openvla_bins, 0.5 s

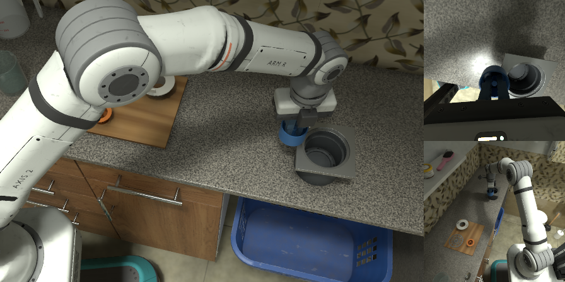R 175 -25 871, -3 50 86, 100 -7 7, 11. Camera 861, 2 -50 -87

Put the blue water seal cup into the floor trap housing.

181 146 124 128 128 128 0
